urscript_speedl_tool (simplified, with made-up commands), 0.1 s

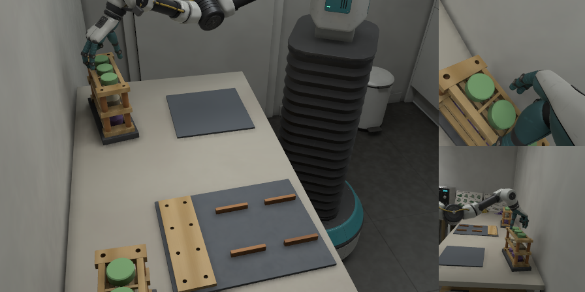R -360 682 1326, -2 100 0, -74 -1 -68, 92, tips 15 -8 124, 24 98 125, 6 100 125, -10 41 60, -22 39 55. Base. Camera 912, 1 61 79, 100 -1 0

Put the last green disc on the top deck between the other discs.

speedl(in_tool([0.054, -0.127, -0.157, 0.00, 0.00, 0.00]), a=5)
rq_move(11)
set_thumb([-0.004, 0.015, -0.002])
set_index([0.000, 0.000, 0.000])
set_middle([0.000, 0.000, 0.000])
set_ring([0.001, 0.000, 0.018])
set_little([0.001, 0.001, 0.015])
set_base([0.000, 0.000, 0.00])
